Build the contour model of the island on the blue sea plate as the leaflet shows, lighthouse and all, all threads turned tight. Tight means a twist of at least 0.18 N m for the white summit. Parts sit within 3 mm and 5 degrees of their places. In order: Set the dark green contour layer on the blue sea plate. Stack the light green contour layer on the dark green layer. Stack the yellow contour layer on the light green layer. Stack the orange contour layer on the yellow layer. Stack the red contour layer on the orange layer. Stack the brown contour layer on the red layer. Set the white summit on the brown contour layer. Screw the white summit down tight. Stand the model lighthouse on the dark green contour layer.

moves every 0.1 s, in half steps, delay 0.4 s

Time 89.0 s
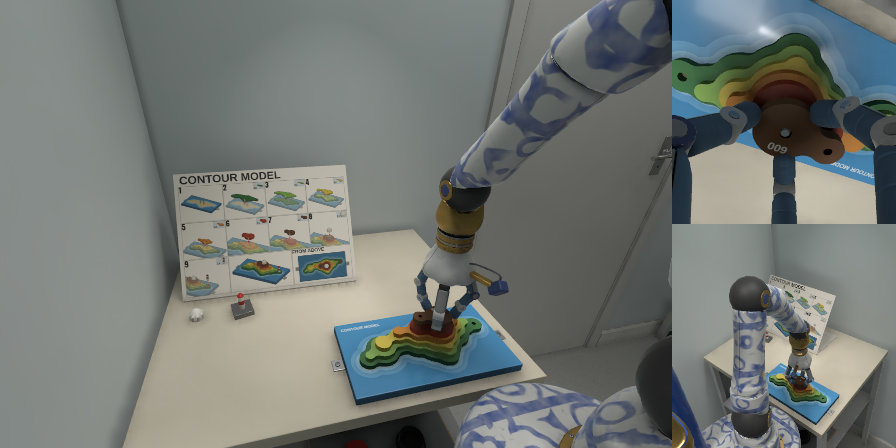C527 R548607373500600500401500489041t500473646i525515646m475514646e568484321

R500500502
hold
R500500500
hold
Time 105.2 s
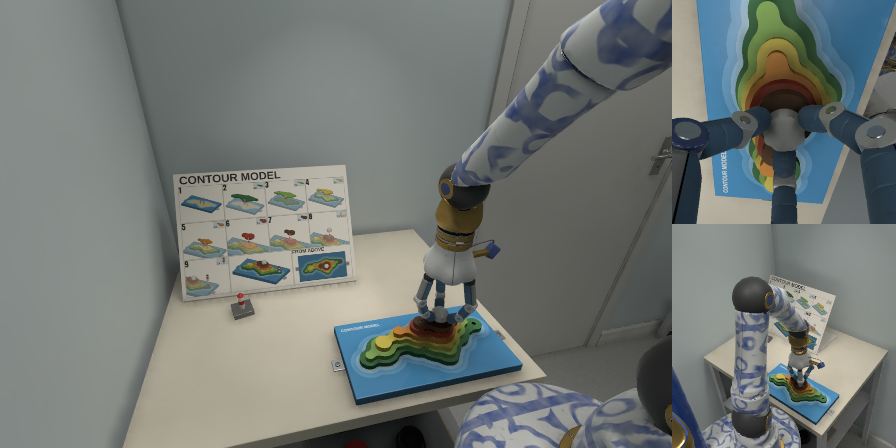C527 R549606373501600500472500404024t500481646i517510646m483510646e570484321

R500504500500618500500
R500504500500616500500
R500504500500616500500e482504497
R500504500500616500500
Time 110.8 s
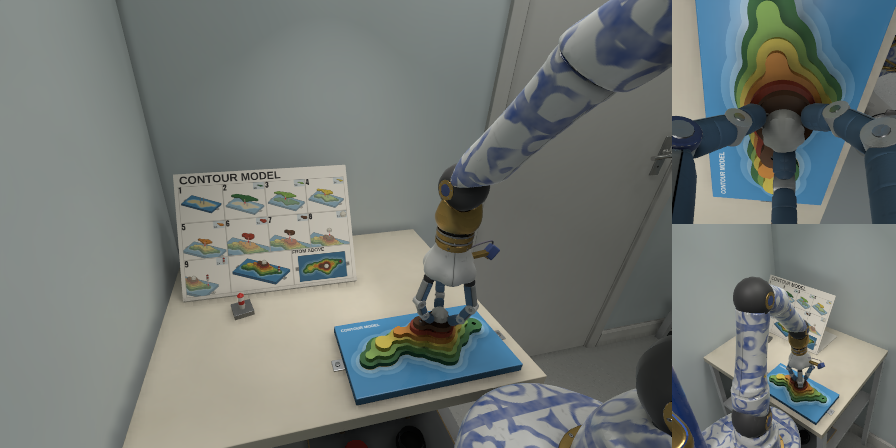C527 R548606372501600499494500400029t500477646i519511646m481511646e571484322

R500500500500508500500t500509496i487492494m512493494
R500498500500548500500
R500498500500590500500
R500498500500610500500t500509496i487494493m512493493
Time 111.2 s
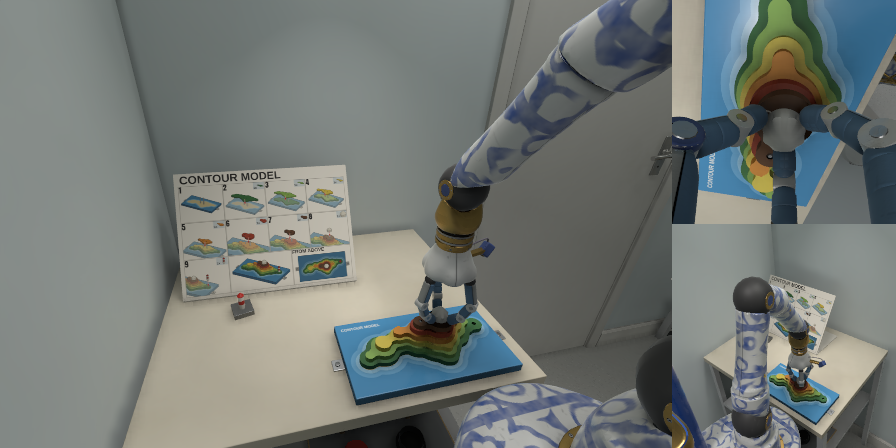C527 R548607372501600499496500400026t500479646i518510646m483510646e571484322

R500498500500614500500t500511495i485493492m514491492
R500498500500616500500t500512495i483492491m515490492
R500498500500616500500t500513494i482491490m516490491
R500498500500616498500
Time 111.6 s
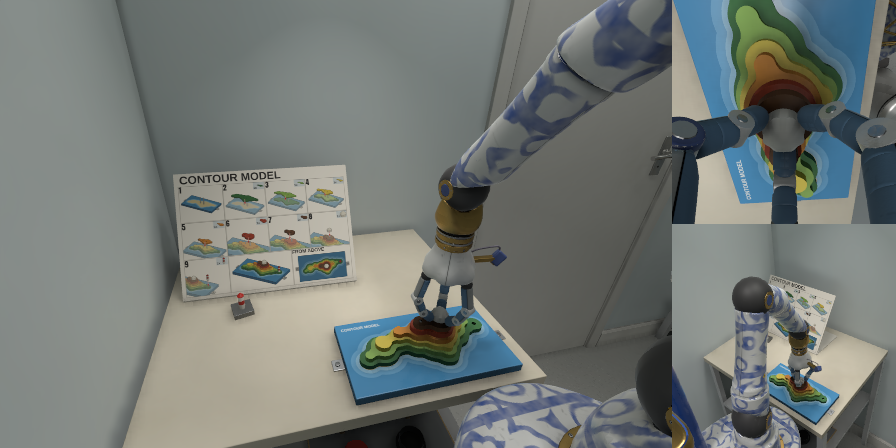C527 R548607372501600499445500417025t500479646i518509646m483510646e570484321

R500498500500614498500
R500498500500616500500e485500491
R502498500500616500500
R500498500500616500500
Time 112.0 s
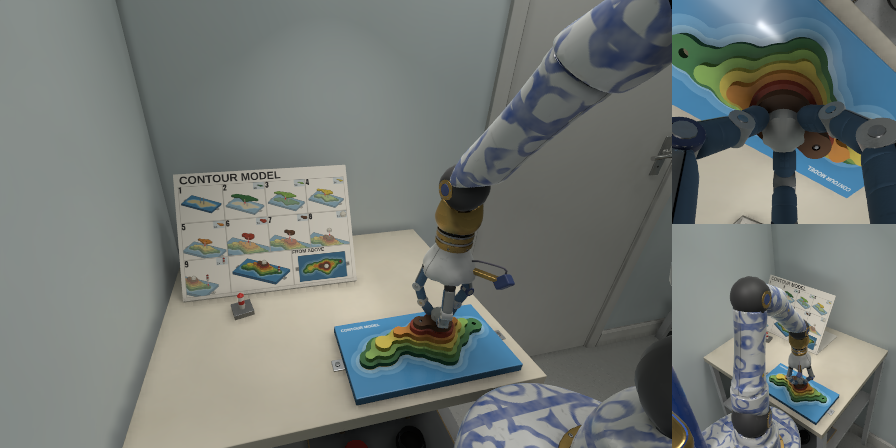C527 R548607372501600499401501486024t500479645i518509646m483510646e568484321

R500498500502616500500
R500498500502614498500
R500498500500614500500i482492491m516489491
R500498500500614500500
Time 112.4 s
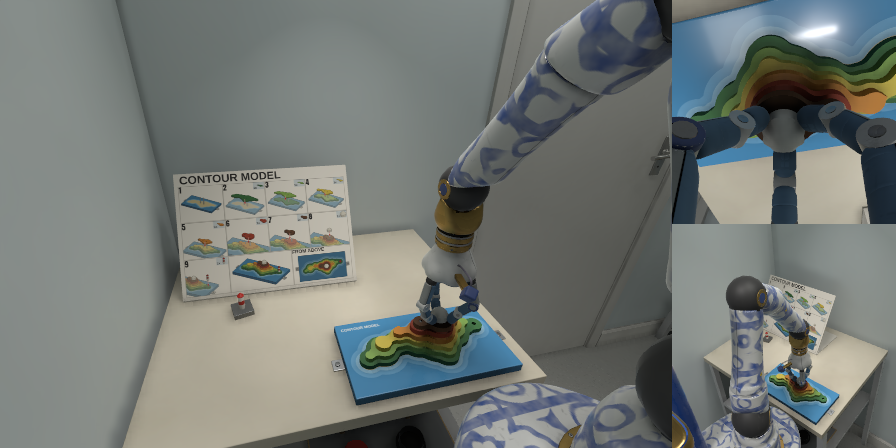C527 R548607372501600499424501565024t500480645i518509646m483510646e565485320

R502498500500614500500
R500498500500614500500e481502489
R500498498500614500500
R500498498500616498500
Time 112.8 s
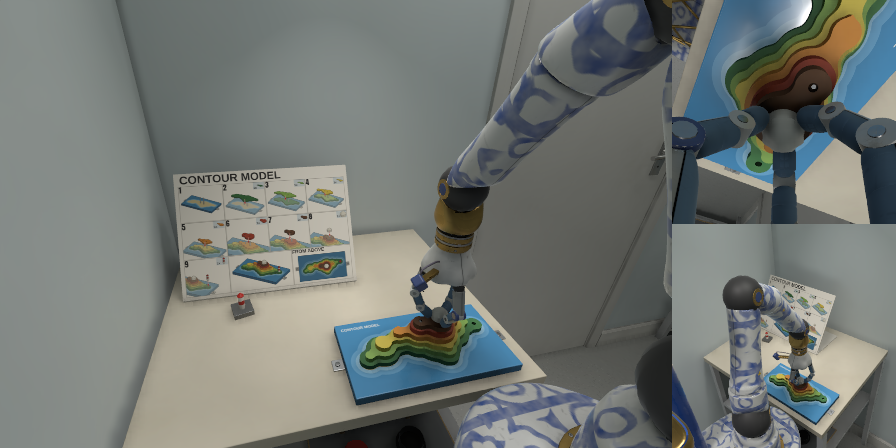C527 R548607373501600499498501600024t500479645i517509646m483510646e563485318

R500498500500616498500
R500498498502614500500
R500498498502614500500e473506484
R500498498500616500500
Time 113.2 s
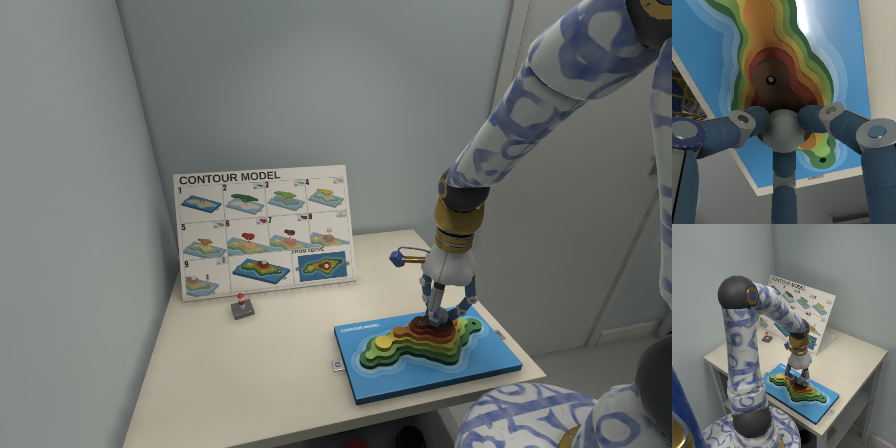C527 R548607373501600499573500568024t500480645i517510646m483510646e558486317

R500498500500614500500
R500498500500614498500
R500498500500608498500t500509496i486494493m512492493e453520479
R500498500500576500500t500503499i495498498m504497498
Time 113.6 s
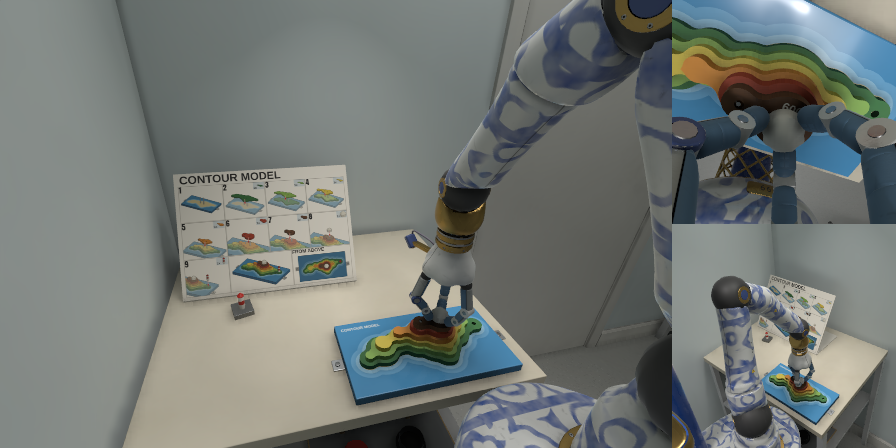C527 R548607373501600499599499490024t500480645i518509646m483510646e553487314

R500498500500536500500t500499500i501500500m500501500
R500498500500508500500t500499500i501500500m499500500
R500498500500482500500t500498500i501501500m499501500
R500498500500442500500t500498500i501501500m498500500
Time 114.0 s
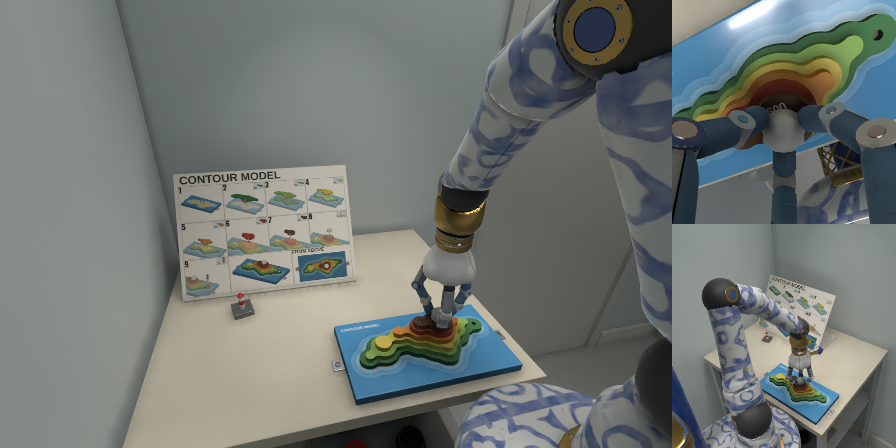C527 R548607373501600499568499426025t500479646i518510646m483511646e545491311

R500500500500406500500t500498500i501501500m498501500
R500500500500386500500
R502498500500384500500t500500499
R500498500500384502500i501501500m499501500
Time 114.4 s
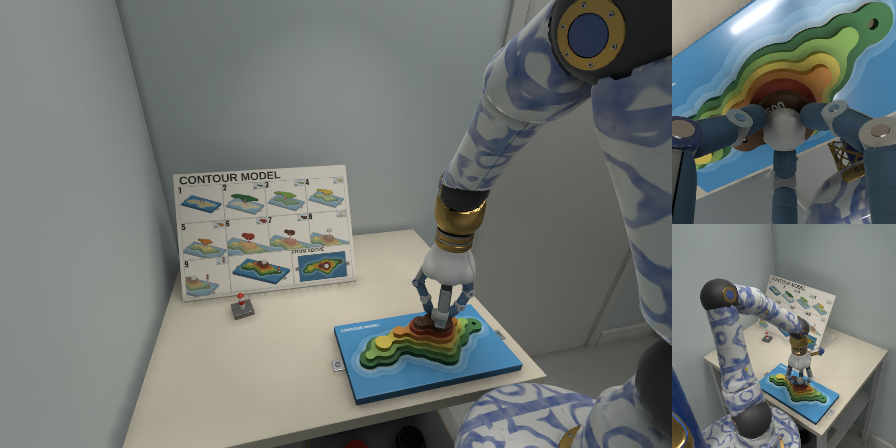C527 R548606373501600499577499436030t500477646i520511646m481512646e546490311

R500500500498384502500t500499500i502501500m498501500
R500500500498386500500t500498501
R500498500500386500500i501501500
R500498500500384500500i501501500m499500500
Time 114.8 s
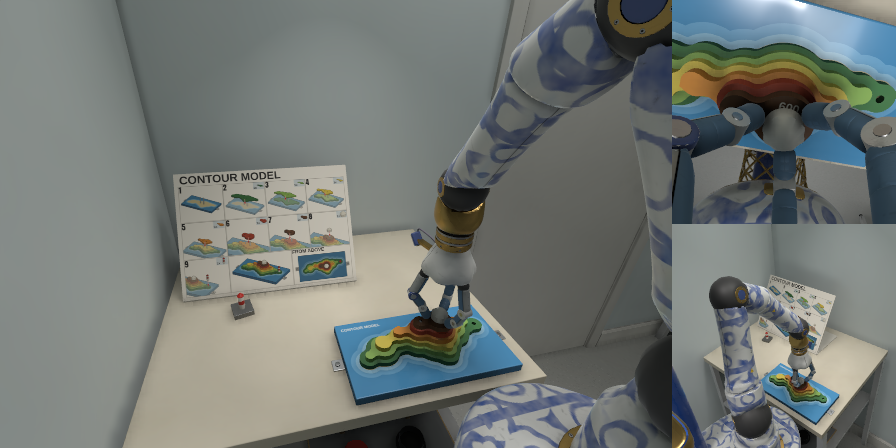C527 R548606372501600500599499516032t500476645i521511646m480512646e555487315

R500500500500384500500
R500500500498386502500
R500500500498384502500
R502500500500384500500
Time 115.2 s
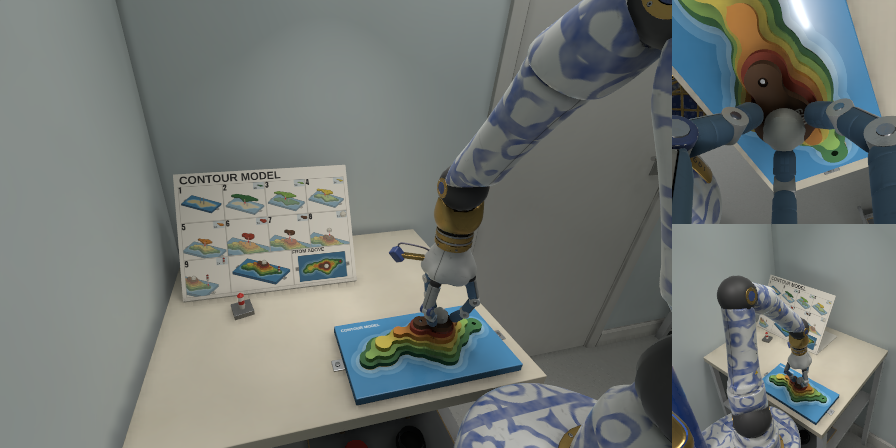C527 R548606372501600500553500585036t500474646i522513646m478513646e561485317

R500500500500384500500e508498502
R500498500500384500500
R500498500498384500500
R500500500498384500500
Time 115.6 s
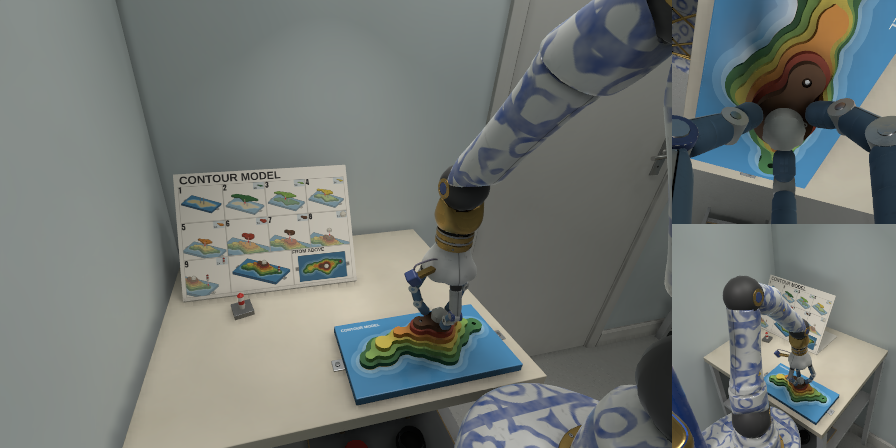C527 R548607373501600500471501596036t500474646i523513647m477513646e564485319

R500500500500384500500
R500500500500384500500
R500500498500384500500
R500500500498384500500
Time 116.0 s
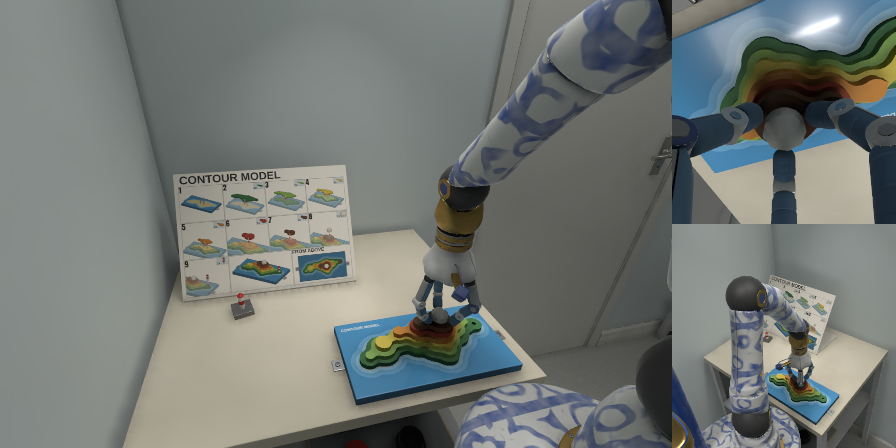C527 R548606373501600499409501541036t500474646i523513647m477513646e566485320

R500500500498384500500
R500500500500382502500
R500498500500386502500t500502500i498499500m502499500
R502498500500386500500t500504500i496498500m504498500
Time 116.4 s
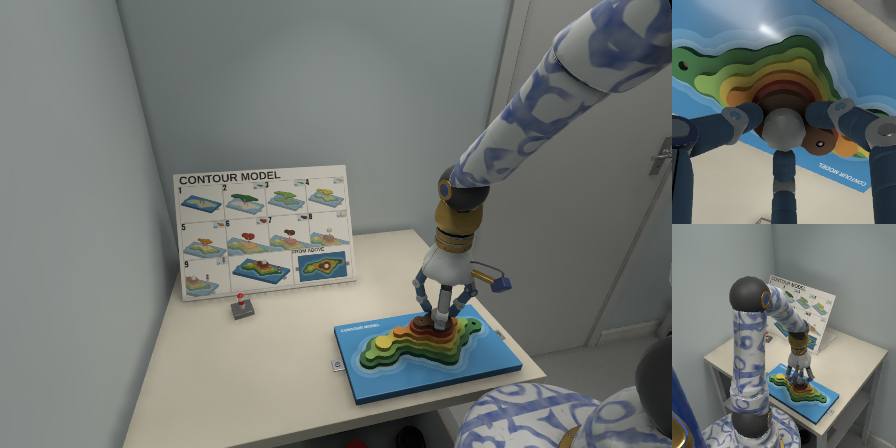C527 R548606372501600499409501459036t500474646i523513647m477513646e569484321

R500500500500392500500i496498500
R500500500500430500500t500504500i496498500m504498500
R500500500500474500500t500499500i499499499m501499499
R500500500500496500500t500505498i493496497m507496497
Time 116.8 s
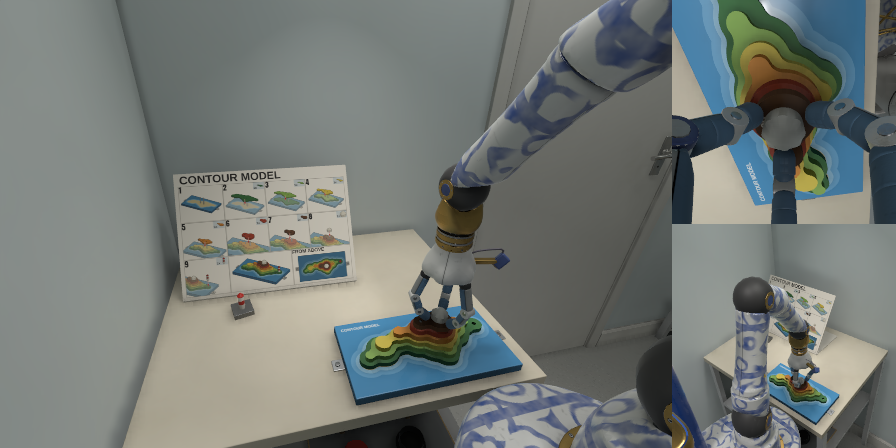C527 R548606372501600499471500404033t500476646i522512647m479512646e571484322

Rt500510496i487493494m512493494
Rt500512494i485491492m515492492
R500498500500508500500t500512495m515492492
R500498500500548500500i486492492e490500495
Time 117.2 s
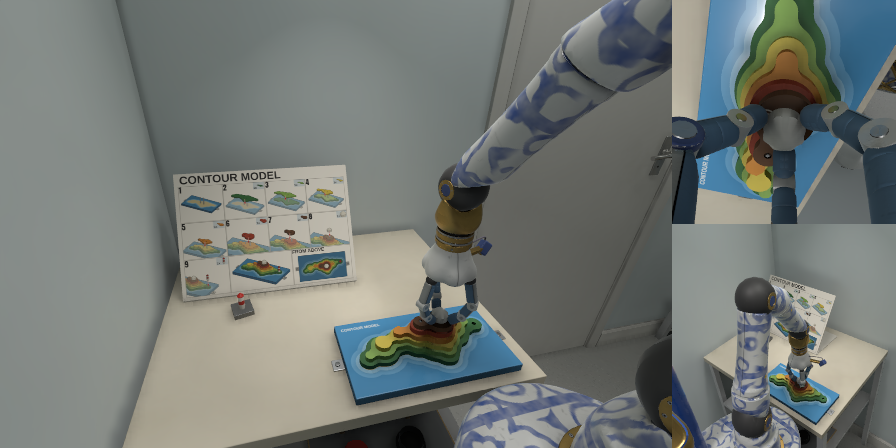C527 R548607372501600499503499400026t500478646i518510646m482510646e572484322

R500498500500590500500m515491492
R500498500500610500500i484492492m515490492
R500498500500614500500t500512494i483493491m515489491
R500498500500614500500
R500498500500616498500
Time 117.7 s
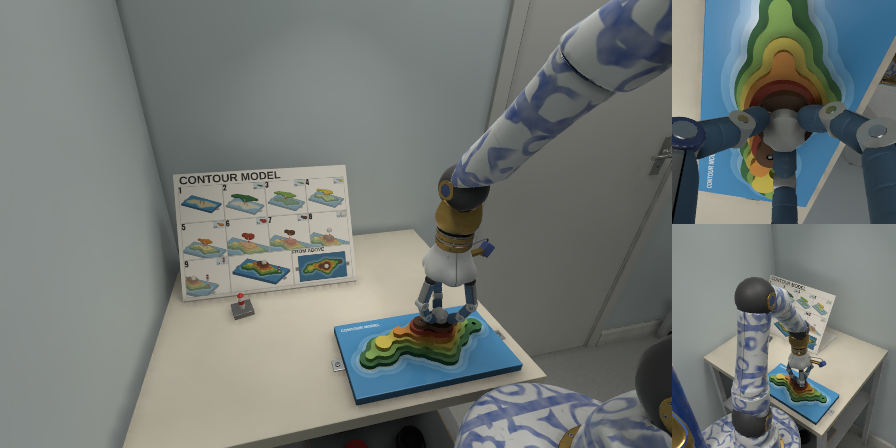C527 R548607373501600499488499401024t500480645i518509645m483511645e571484322

R500498500500616498500
R500498500500614500500
R500498500502614500500
R500498500502614500500e487500491
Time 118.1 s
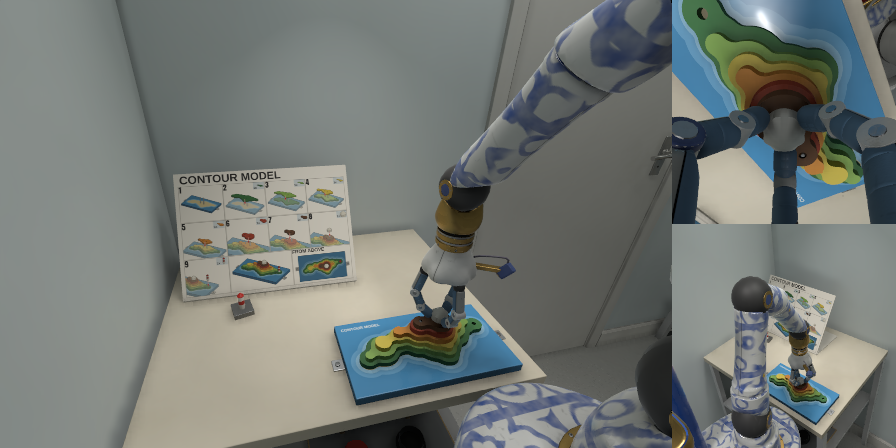C527 R548607372501600499414500450024t500480645i518509645m483511645e569484321

R500498500500614500500
R500498500500614500500
R500498500500616500500
R500498500500614500500
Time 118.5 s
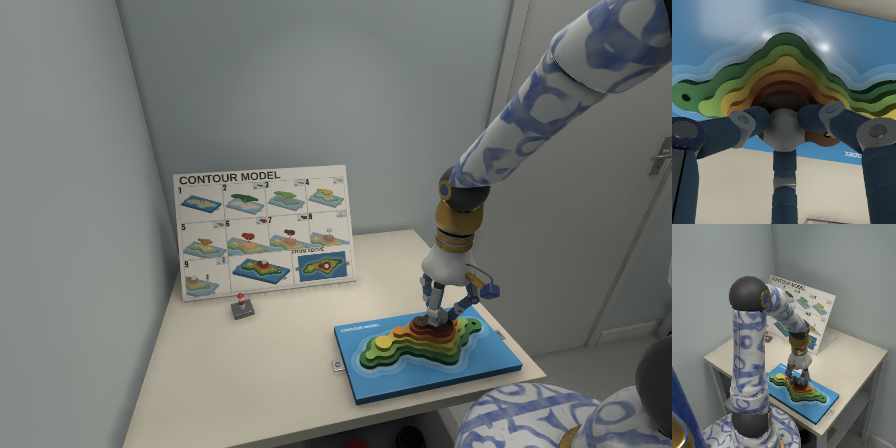C527 R548607372501600499402501521024t500480645i518509645m483510645e567484321

R500498500500614500500
R500498500500614498500i483494491m515489491
R500498500500614498500e481504489
R500496500500614500500
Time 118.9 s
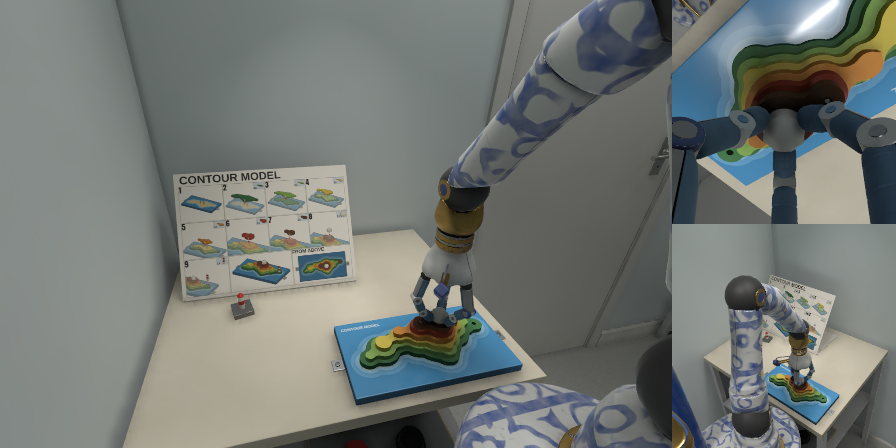C527 R548607372501600499460501592024t500480645i518509645m483510645e564485319

R502496500502614500500
R502498500502614500500
R500498498500616500500e473506486
R500498498500616500500
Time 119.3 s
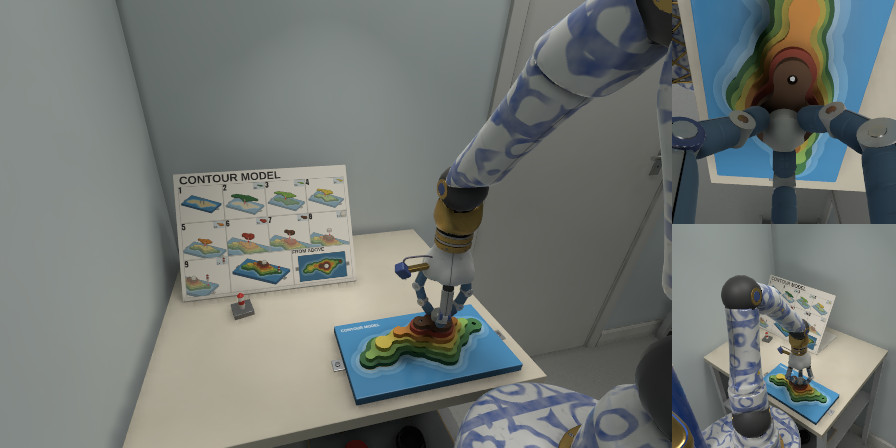C527 R548607373501600499541500591024t500480645i517509645m483510645e560486317

R500498498500614498500
R500496498500614498500
R500498500500614498500
R500498498500608500500t500509496i487495494m512491494
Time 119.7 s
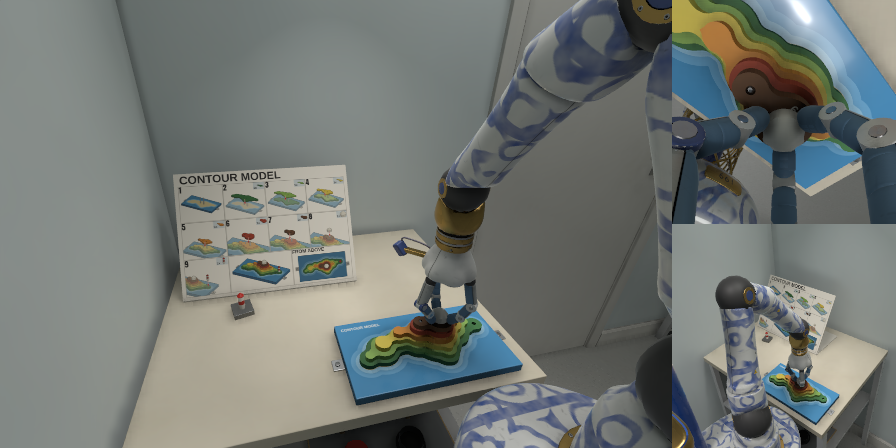C527 R548607373500600499596500529024t500480645i517509645m483510645e555487315

R500496498502576500500t500503499i496498498m504497498
R500496498500536500500t500499500i501500500m499500500
R500498500500506500500t500499500i501501500m499500500
R500498500500482500500t500499500m498501500
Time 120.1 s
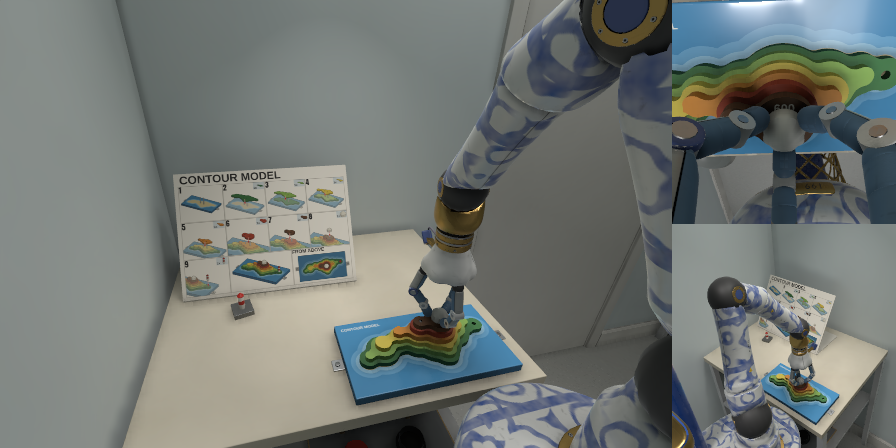C527 R548607373501600499586499449024t500480645i517509645m483510645e548489312

R500498500500442500500t500499500i500501500
R502500500500406500500i500501499
R502500500500390500500t500499499
R500498500500388500500t500500499
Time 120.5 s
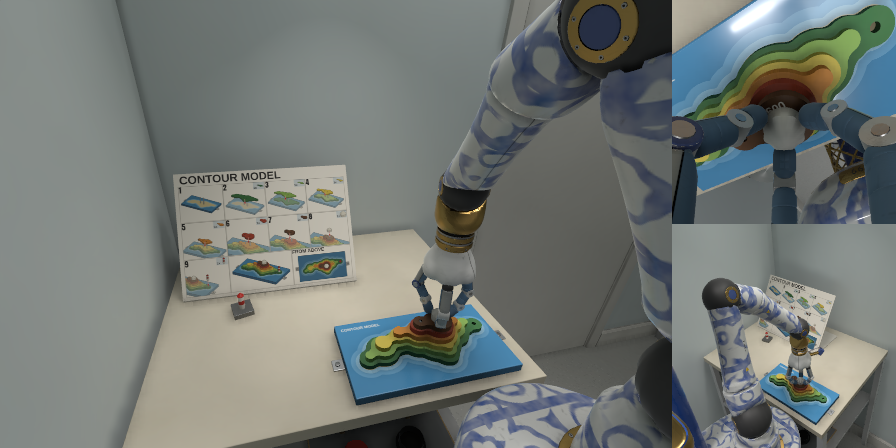C527 R548606373501600499571499429028t500478646i520510646m482511646e546490311

R500498500500386500500
R500500500500386500500
R500500500498386500500
R500500500498386500500i501500501m499500500e515496509
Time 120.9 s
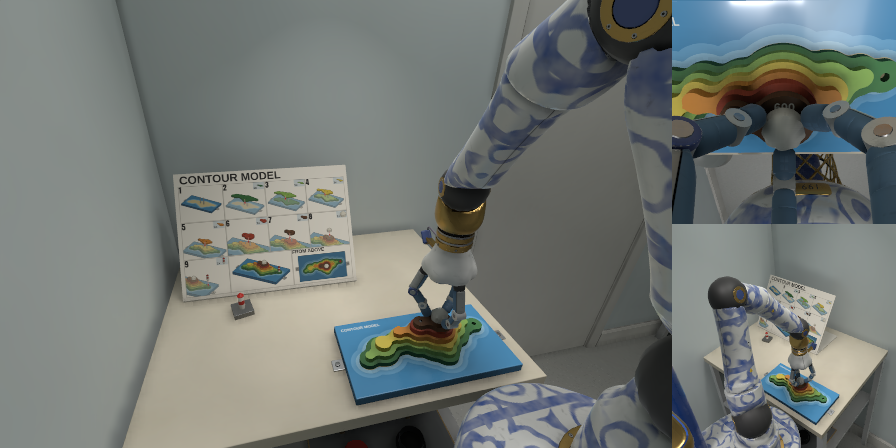C527 R548606372501600500600499491030t500477645i520512645m480512646e555487315

R500498500498388502500
R500500500500384502500
R500500500500384502500t500499501i501500500m499501500
R500500500500386500500t500498501i501501500m498501500
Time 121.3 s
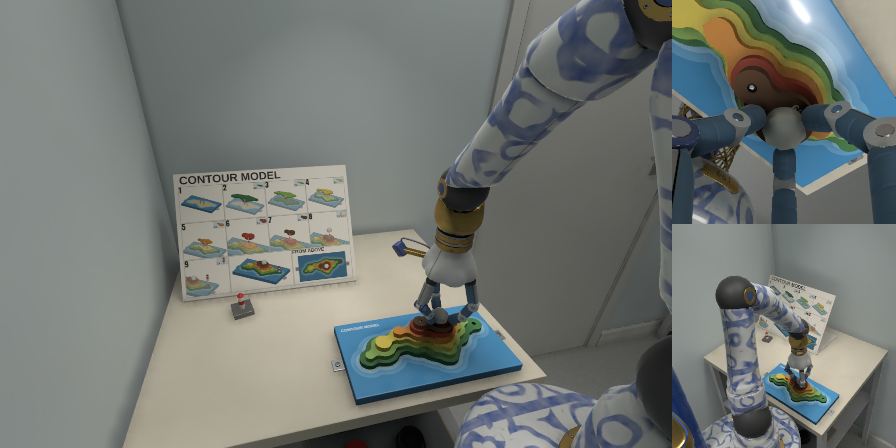C527 R548606373501600499573499568030t500477645i520512645m480512646e560486317

R500498500500388500500t500498501i502501500
R500498500498386500500t500498501
R500500500498384500500i501501501m499501501
R500500500500386500500
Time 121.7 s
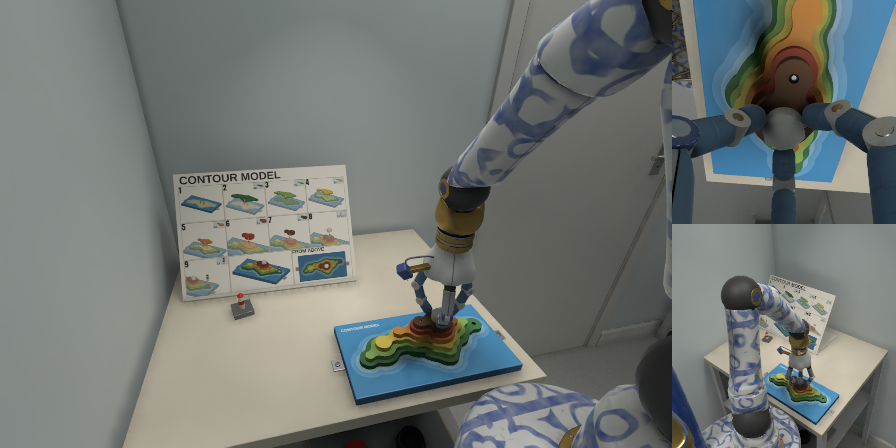C527 R548607372501600500497500600032t500476645i521512646m479512646e564485318

R500500500500388500500
R500498500500386500500
R500500500498386500500
R500500500498386500500e504500502
